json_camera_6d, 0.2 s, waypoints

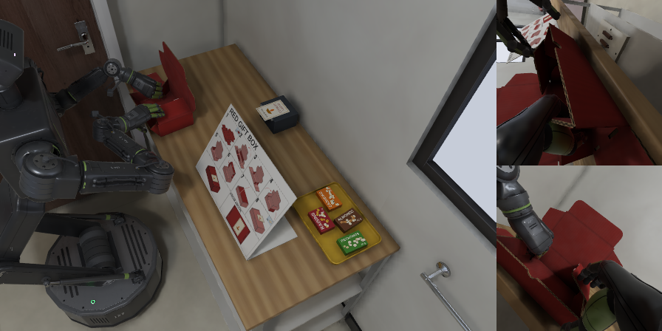R -374 -173 1525, 36 20 91, 58 -81 -5, 76, tips 15 1 125, 21 92 125, 4 92 125, -12 93 121, -28 95 107. L -370 -306 1690, 56 3 83, -64 -62 45, 0, tips 15 -42 124, 16 -54 125, 7 -45 62, -10 -43 56, -22 -42 51. Base. Camera 1188, 3 -61 -79
{"right": {"position": [-0.374, -0.173, 1.525], "rotation": [-0.728, -0.548, 0.411, 0.581, -0.812, -0.054], "gripper": 0.076, "thumb": [0.015, 0.001, 0.125], "index": [0.021, 0.092, 0.125], "middle": [0.004, 0.092, 0.125], "ring": [-0.012, 0.093, 0.121], "little": [-0.028, 0.095, 0.107]}, "left": {"position": [-0.370, -0.306, 1.690], "rotation": [-0.528, 0.783, 0.328, -0.638, -0.621, 0.455], "gripper": 0.000, "thumb": [0.015, -0.042, 0.124], "index": [0.016, -0.054, 0.125], "middle": [0.007, -0.045, 0.062], "ring": [-0.010, -0.043, 0.056], "little": [-0.022, -0.042, 0.051]}, "base": [0.000, 0.000, 0.000]}

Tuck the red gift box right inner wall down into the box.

{"right": {"position": [-0.364, -0.177, 1.528], "rotation": [-0.710, -0.564, 0.422, 0.604, -0.796, -0.046], "gripper": 0.076, "thumb": [0.015, 0.001, 0.125], "index": [0.021, 0.092, 0.125], "middle": [0.004, 0.092, 0.125], "ring": [-0.012, 0.093, 0.121], "little": [-0.027, 0.095, 0.107]}, "left": {"position": [-0.370, -0.302, 1.693], "rotation": [-0.536, 0.781, 0.322, -0.635, -0.624, 0.455], "gripper": 0.000, "thumb": [0.013, -0.068, 0.111], "index": [0.022, -0.025, 0.109], "middle": [0.007, -0.045, 0.063], "ring": [-0.010, -0.043, 0.056], "little": [-0.022, -0.042, 0.051]}, "base": [0.000, 0.000, 0.000]}
